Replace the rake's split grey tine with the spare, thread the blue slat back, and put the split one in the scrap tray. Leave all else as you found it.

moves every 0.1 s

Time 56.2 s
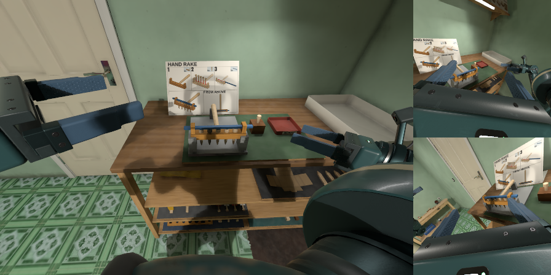C539 R553560319427508568567531568110e579610232 L466525299571509570570502429110e382578245 E475539

hold
B501498498
B504494493
B508489487
B512483480
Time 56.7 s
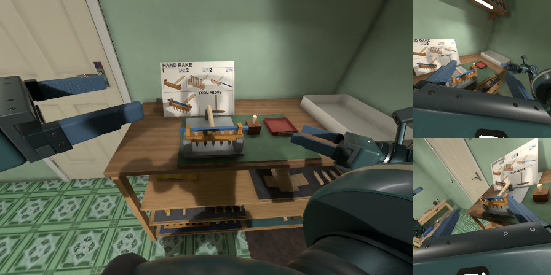C539 R553560319427508568567531568110e578610232 L466525299571508570570502429110e381578243 E475539

B516478474
B519473469
B521470466
B522468462
B523465459
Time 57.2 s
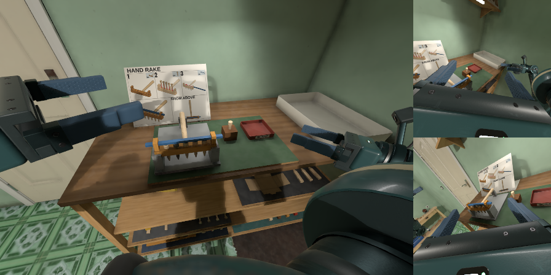C539 R553560319427508568567531568110e577610232 L466525299571508570570502429110e380578241 E475539

B524464458
B525464459
B524465460
B522467462
B520470465
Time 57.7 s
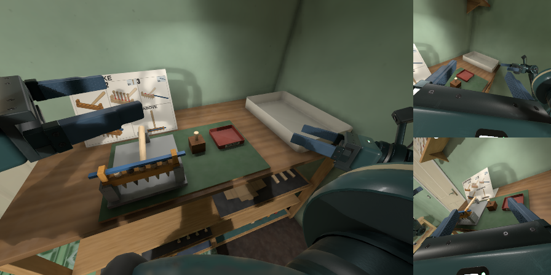C539 R553560319427508568567531568110e577610231 L466525299571509570570502429110e380578241 E475539

B518474469
B516478474
B512483480
B508489486
B504495493
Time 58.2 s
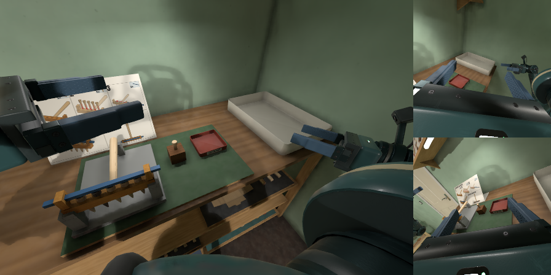C539 R552560319427507568567531568110e578610232 L466525299571509570570502429110e381578244 E475539

hold
hold
hold
hold
hold
E509500
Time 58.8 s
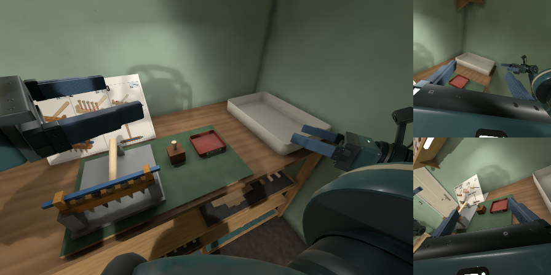C539 R553560319427508568567531568110e579610232 L466525299571509570570502429110e382578245 E475539

E532500
E562499
E585499
E588499
E570499
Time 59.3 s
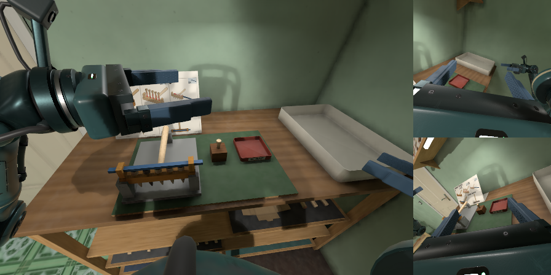C539 R582560292456508589586531540110e576611202 L494525304591509541540502409110e396578283 E495539

hold
hold
hold
hold
hold
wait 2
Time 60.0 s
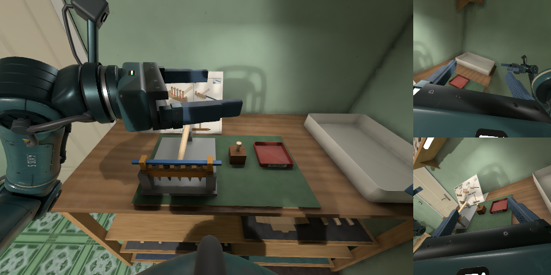C539 R588560283465508593590531531110e573611194 L502525304595509531531502405110e402578293 E501539

R495502509498496496460 L489505503497497503460
R490505518497492492460 L477510508494494506460
R487506522496489490460 L468514511492493509460
R486506522496488489460 L463517513490491510460
R485506521496488488460 L460518513489490511460
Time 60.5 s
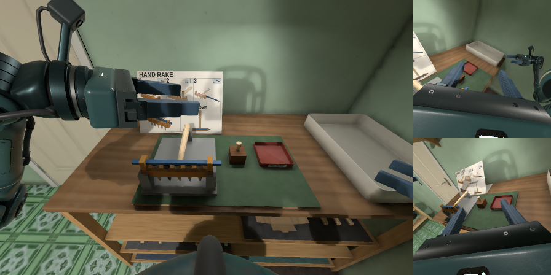C539 R582563294451521585587519546076e587607199 L486532309587527541544495410072e391575286 E501539

R483507520495488488460 L458518513489490512463
R482507519495489489500 L459518513489490511500
R481507518496489489500 L459518513489490511500
R480507517496488488500 L459518512489490511500
R479507517495488488500 L458518512489490512500
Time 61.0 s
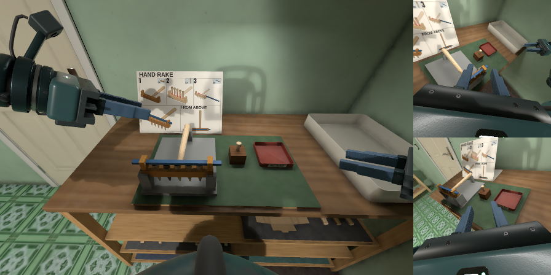C539 R572567305440541569577505564041e606596210 L463542317570553548562489422040e377568275 E501539

R477507516496488489500 L457518512489490512500
R475507515496488489500 L457518512489490511500
R474507514496489489500 L458517512489490511500
R474507512496489489500 L460516511490491511500
R479505509497491491500 L468513508492492509500
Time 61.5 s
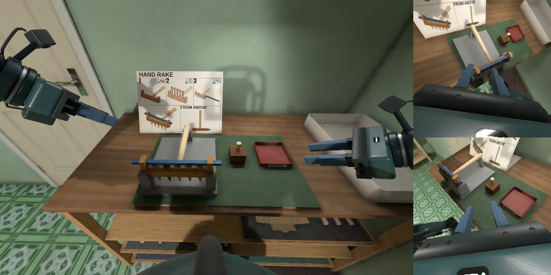C539 R558571313437559550561497579041e623575225 L440551324548575545577490437040e369561266 E501539

R484503506498494494500 L477509505494494507500
R487502504498495496500 L481507504496496505500
R487502504498495496500e506473516 L482507505496496505500
R487503505498495495500e500491522 L480508505495495505500
R485504506498494495500e492513532 L478508506494494506500
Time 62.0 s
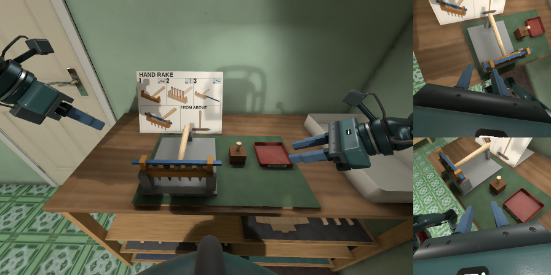C539 R551573316439568541552495585041e627560235 L429556327535584542583492445040e368558264 E501539

R482505506498493494500e485524540 L476509506494494507500
R479505506497492493500 L474510506494494507500
R474505507496491491500 L469512507492493508500e497492497
R468506508496489489500 L467512507492492508500e497490497
R463507508496488488500 L474509506494494507500e499494500
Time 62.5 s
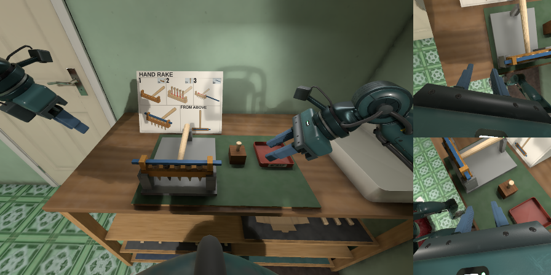C539 R536576320445580525534495594041e616571261 L413561330517593533590498457040e367555263 E501539

R462507507496488488500 L484506504496497504500e500495501
R462507506496488489500 L493502501498498502500e499496499
R462507505496488489500
R463506504496489489500
R465505503496490490500e463487531
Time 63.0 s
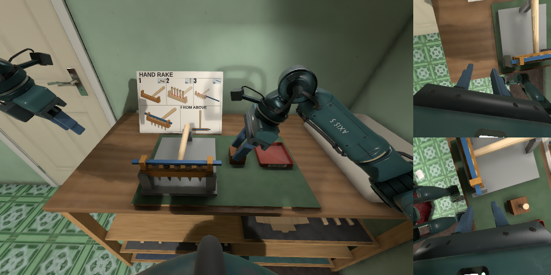C539 R515580324460592506511498599041e595569287 L410562331514594531591500459040e367553264 E501539

R475504502497492493500e476485520
R485502501499495495500e486488512
R494501500500498498500e495494505
hold
hold
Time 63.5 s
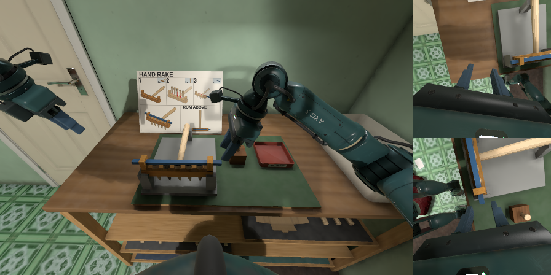C539 R509581324466594501504500600041e587564294 L410562331514594531591500459040e367553264 E501539

hold
R497507501
R494514501
R493516501
R494514500
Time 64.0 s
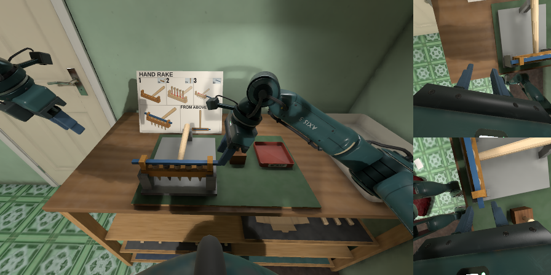C539 R507586325466594501504500600041e586567293 L410562331514594531591500459040e367553264 E501539

R495513500
R496511500
R498506500
R499502500
hold
hold
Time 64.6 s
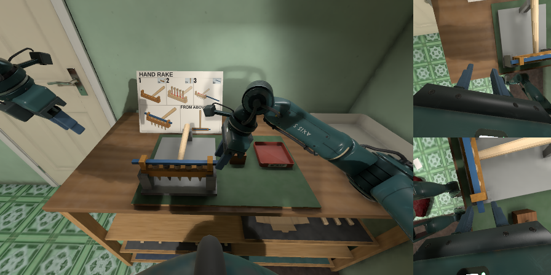C539 R506590325466594502504500600041e586569293 L410562331514594531591500459040e367553264 E501539

R501506499499500500500
R501512498498501500500
R500509498
hold
R500500500
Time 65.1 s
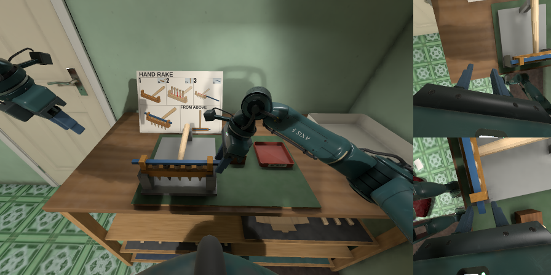C539 R506594324466594500505502600041e586570292 L410562331514594531591500459040e367553264 E501539

hold
R501500500500500500460
hold
hold
hold
hold
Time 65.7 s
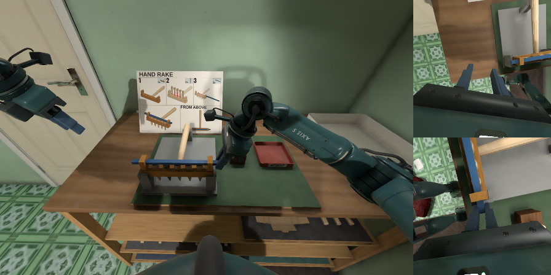C539 R506594324466594500505502600014e586570292 L410562331514594531591500459040e367553264 E501539

hold
R502500500
R511500500
R523500500
R533500499
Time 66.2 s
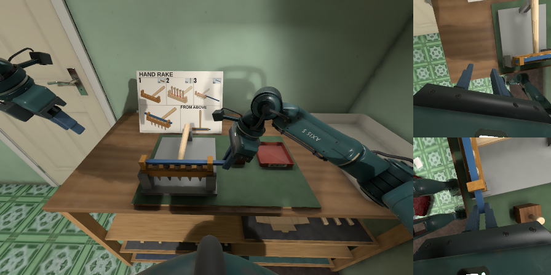C539 R513594324466594500505502600013e590570289 L410562331514594531591500459040e367553264 E501539

R538500499
R539500499
R538501500
R534503499500500501500
R529505500500500503500
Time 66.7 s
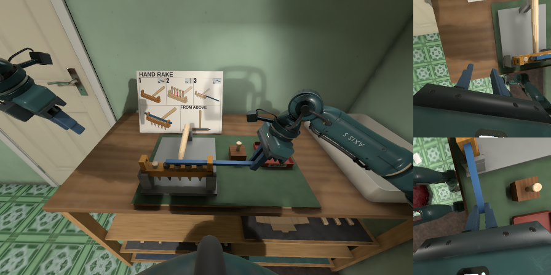C539 R533594323464593501505501600013e605569278 L410562331514594531591500459040e367553264 E501539

R523506500500500504500
R518505500500500503500
R510503500
hold
R500501500500500500500
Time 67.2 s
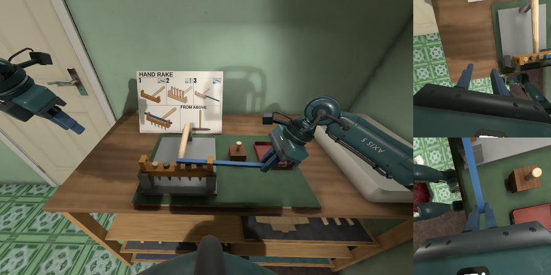C539 R539596322460592501505501600013e611569271 L410562331514594531591500459040e367553264 E501539

hold
R500500500500500500523
hold
hold
hold
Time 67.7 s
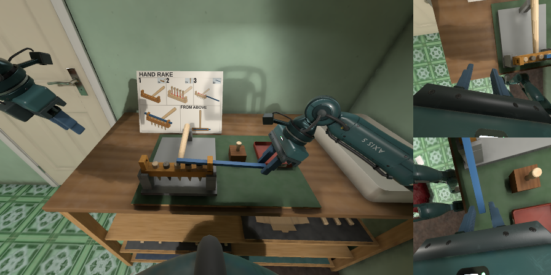C539 R539596322459591501505501600035e611569271 L410562331514594531591500459040e367553264 E501539

hold
hold
R500498500
R500487500500502499500
R499474500500505499500
R493466500500507499500
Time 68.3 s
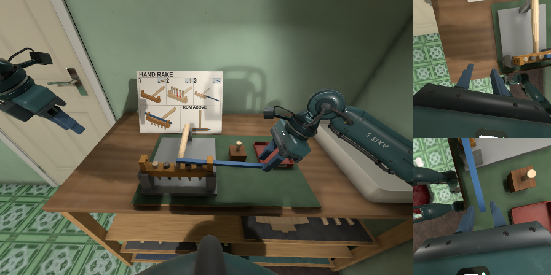C539 R539590323460592502509501600036e611567272 L410562331514594531591500459040e367553264 E501539

R485465501500508499500
R470476501500509499500
R456489501499509499500
R449497501499509499500
R449501501500509499500
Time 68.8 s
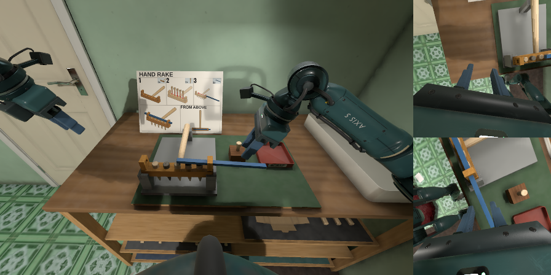C539 R521579324464593508525502597036e599563286 L410562331514594531591500459040e367553264 E501539

R448502500500509499500
R448502500500509499500
R448502501500509499500
R449502501500508500500
R449502500500508500500
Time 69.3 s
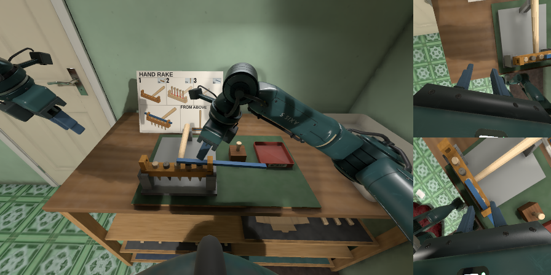C539 R492581325468594513542501591036e575561300 L410562331514594531591500459040e367553264 E501539

R449502500500509499500
R453502501500508499500e454496507
R460502501500506500500
R471501500500505500500
R484500500
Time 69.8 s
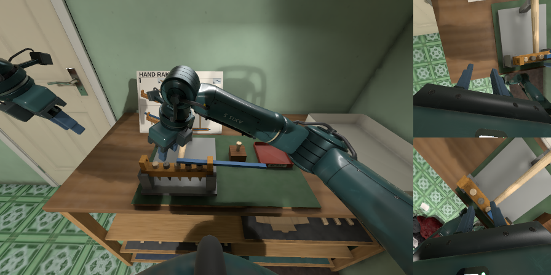C539 R468582325472595517554501584036e552558304 L410562331514594531591500459040e367554264 E501539

R493500500501501501500
hold
R500500500500500500500
hold
hold
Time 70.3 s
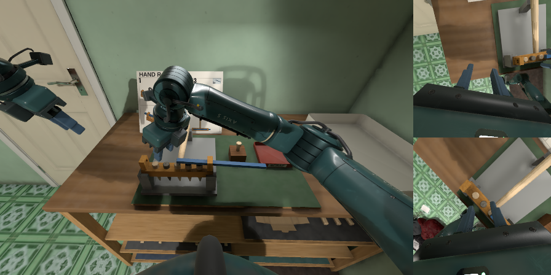C539 R466582326472594518555500584036e551558304 L410562331514594531591500459040e367554264 E501539

R499510501
R498519502
R499522502
R500520501
R500518500
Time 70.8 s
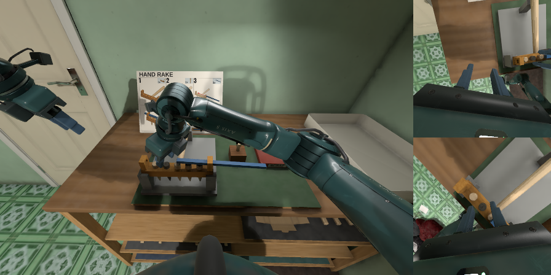C539 R466591326472594518555501584036e551563303 L410562331514594531591500459040e367554264 E501539

R500515500
R500510500
hold
hold
hold
R500499500500500500464
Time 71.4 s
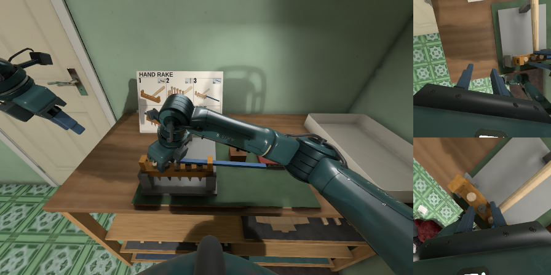C539 R466595326472594518555500584036e552565302 L410562331514594531591500459040e367553264 E501539

hold
R500500500
hold
hold
hold
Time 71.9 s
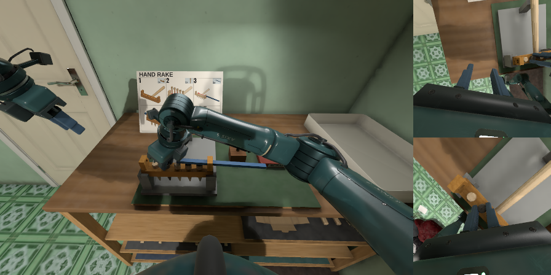C539 R466595326472594518555500584018e552565302 L410562331514594531591500459040e367553264 E501539

R500494500
R500483500
R500473500
R500466500
R500460500
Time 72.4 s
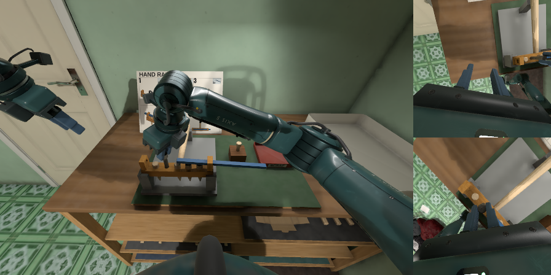C539 R466582326472594518555501584018e551559304 L410562331514594531591500459040e367554264 E501539

R500457500
R500460500e491479502
R500471499e495483501
R500483500e499485501
hold
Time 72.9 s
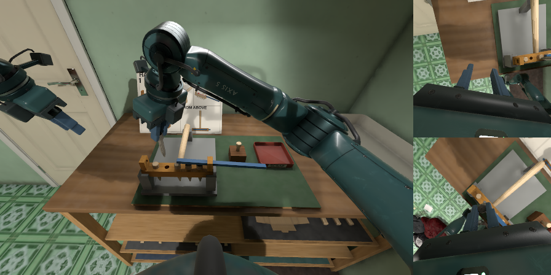C539 R466566326472594518554501584018e548548305 L410562331514594531591500459040e367554264 E501539

R500499500
hold
hold
R511499503500503500500 L511502503500501500500
R524499506500507500500e524495501 L522503506e505499513
R537499509500510500500e535491500 L535505508500502500500e509499520
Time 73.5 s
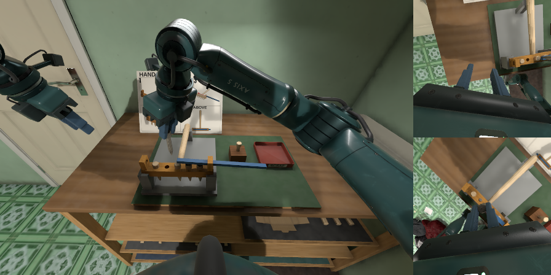C539 R473565328473594520560500580018e553546305 L417563333514594531591500458040e368553266 E501539

R544497510500512500500 L544506509e514499527
R548497511500513500500 L548507511500502500500e519501532
R549498512500513500500e542492493 L549507512500503499500e521500532
R549499512500514499500e542490490 L550508511500503499500e524497532
R549499511500514499500 L550507511501503500500e527499532
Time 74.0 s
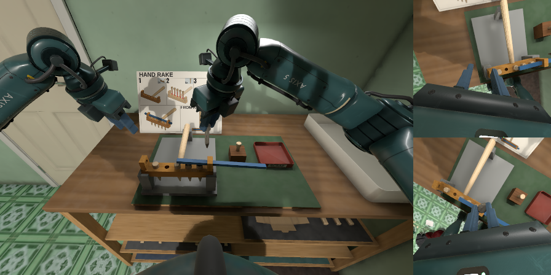C539 R500564333479594527579500561018e576543302 L444567338516594530589500454040e379553283 E501539

R549501511500514500500 L550507512501503500500
R548504511500514500500 L550507512500502499500
R548506511500514500500 L550507511500502499500
R548507511500513500500 L549507511501503500500
R548509512500514500500 L549507512501503500500
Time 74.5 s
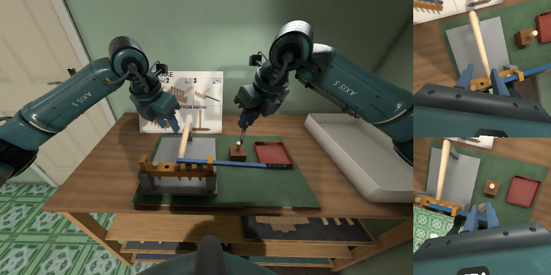C539 R528567339487594532592500538018e595546292 L472571344517594530586500449040e399554299 E501539

R547511511500514499500 L549507512500502499500
R547512511500514499500 L550508511500502499500
R547514511501514500500 L550507511501503500500
R547514510501514500500 L550507512501503500500
R547514510500513500500 L549508512500502499500
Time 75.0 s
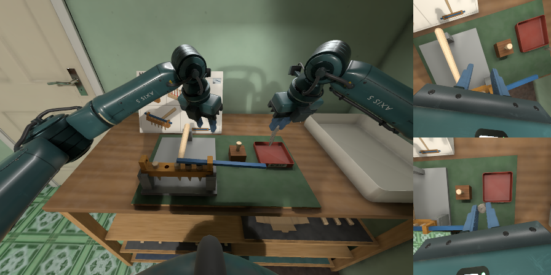C539 R554574344496594535599500512018e608550281 L501576350519594529584500445040e423553308 E501539

R546515511500513500500 L548510511500502499500
R546515511500514500500 L548514511501503499500
R543513509501513500500 L545518511501503499500
R537511507501511499500 L539521510501502500500
R526508505500508499500 L529520507501502500500
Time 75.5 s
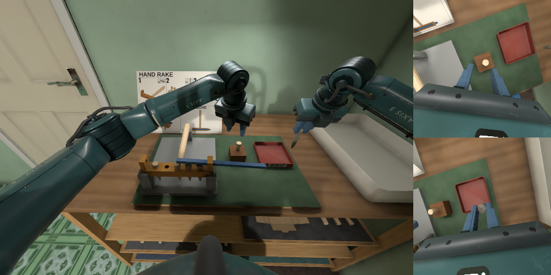C539 R577581348505594535599499489018e616552271 L525585355520594528581500442040e446552309 E501539

R515505504500504500500 L518515505
R506502502500502500500 L507509503500501499500
hold
hold
hold
hold
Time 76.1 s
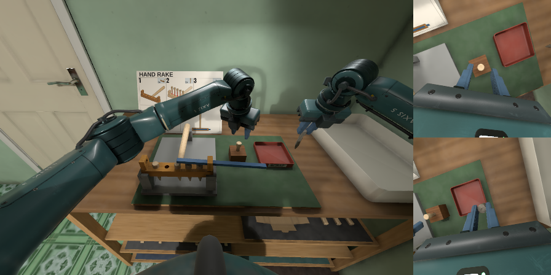C539 R580582349506594535599499486018e616552270 L528588355521594528580499441040e450554308 E501539

hold
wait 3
L501509501
L501518501
L501520501
L500518501
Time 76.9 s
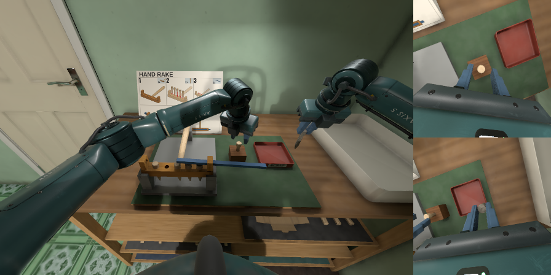C539 R580582349506594535599499486018e616552270 L529595356521594528581499441040e450557308 E501539

L500517500
L500514500
L500508500
hold
hold
L500500500500500500460
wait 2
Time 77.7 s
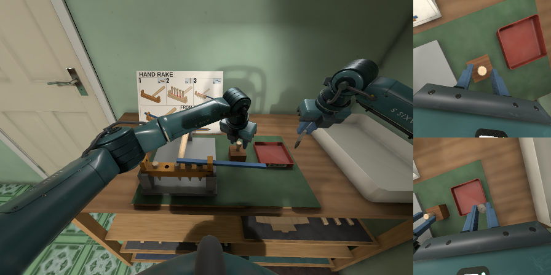C539 R580582349506594535599499486018e616552270 L528600356521594528581499441040e450560307 E501539

hold
hold
hold
hold
hold
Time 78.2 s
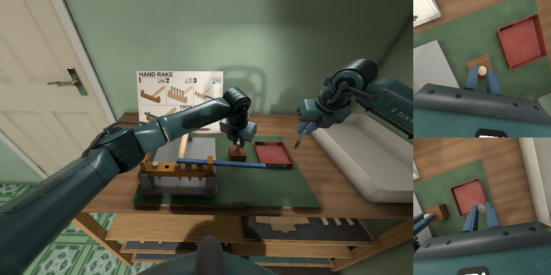C539 R580582349506594535599499486018e616552270 L528600356521594528581499441018e450560307 E501539

L500498500
L500487500
L500475500
L499467499
L498463499
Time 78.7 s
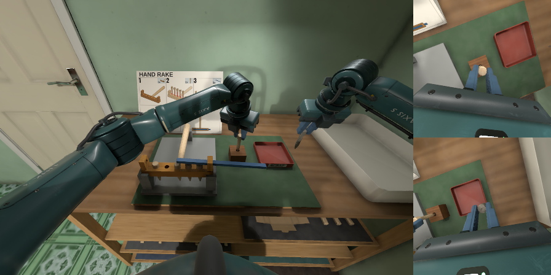C539 R580582349506594535599499486018e616552270 L528589356521594528581499441018e450555308 E501539

L494458497500502500500
L488456494500505500500
R499499500 L482455491500506500500e486482503
L476459488499506501500e482486502
R500500500 L467471484499506501500
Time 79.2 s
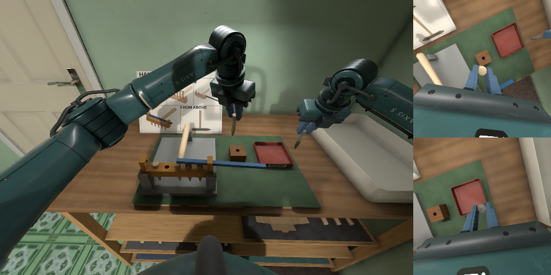C539 R580582349505594535599499486018e616552270 L519565351524594526574500433018e444545310 E501539

L459482480500507500500
L454493478500506500500
L453499477499506500500e451506493
L453502476499506500500e449501489
L454501476499505500500
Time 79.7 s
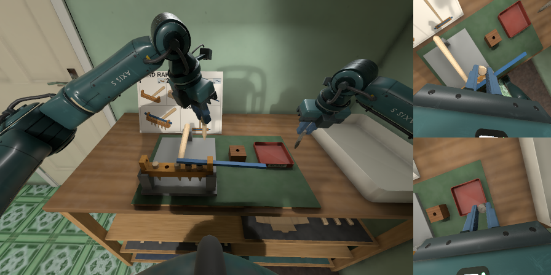C539 R580582349505594535599499486018e616552270 L493562339527593524566500425018e418546308 E501539

L454501476499505501500
L454502477499506501500
L455503477499506500500
L458505479499505500500
L469515484499505501500
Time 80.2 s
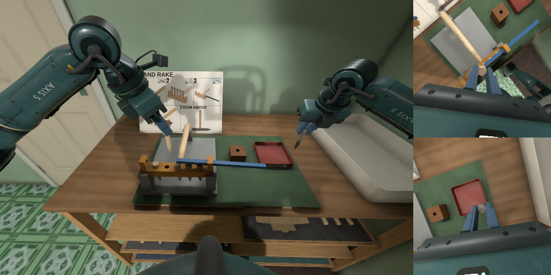C539 R580582349505594535599499486018e617552270 L469563328529593521558500419018e394550296 E501539

L482524491499505500500
L493526496499504500500
L498521499
L500512500500501500500
L500504500
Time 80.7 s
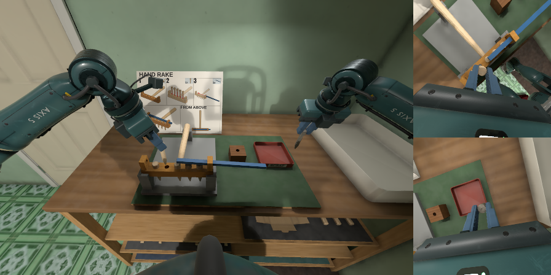C539 R580582349506594535599499486018e616552270 L466574326530594519554500416018e387556290 E501539

hold
hold
L501508500
L502516501
L501518501
L500516500
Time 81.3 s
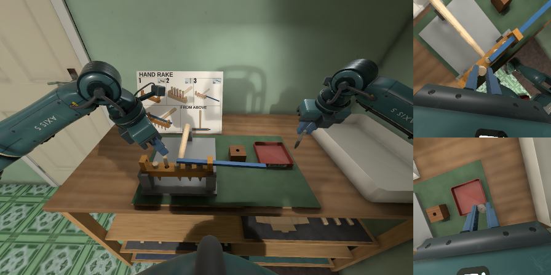C539 R580582349506594535599499486018e616552270 L466579327530594519554500416018e387559289 E501539

L500517499
L500519500
L500520500
L500520500
L500519500
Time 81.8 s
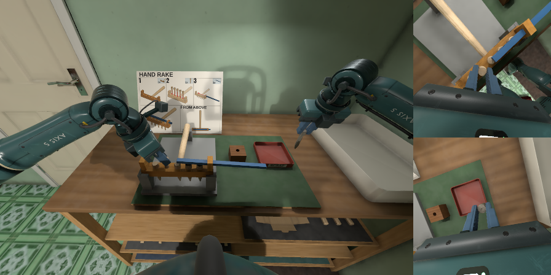C539 R580582349506594535599499486018e616552270 L466590327530594519554500416018e385563287 E501539

L500516500
L500509500
hold
hold
L500500500
L500500500500500500516
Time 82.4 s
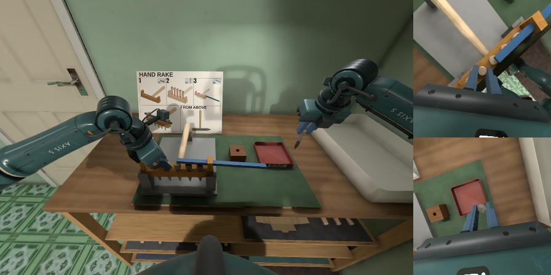C539 R580582349506594535599499486018e616552270 L466594326530594519554500416018e385565286 E501539

hold
hold
hold
L500498500
L500488500
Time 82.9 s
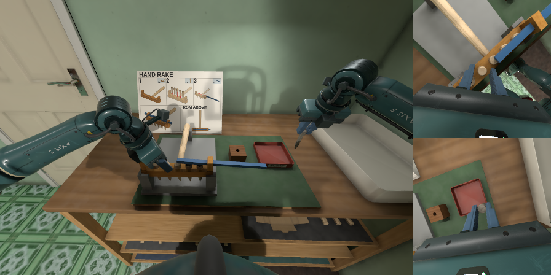C539 R580582349506594535599499486018e616552270 L466594326530594519554500416034e385565286 E501539

L501479500
L504476500499503501500
L509479500499506502500
L515489500499510502500
L520497500499514502500
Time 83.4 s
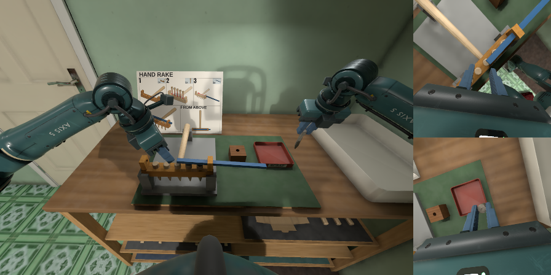C539 R580582349506594535599499486018e616552270 L470584326530594515546500411034e390561292 E501539

L523500500499516503500
L524500500500517503500
L523500499499517503500
L522500499499516503500
L522500500499516503500
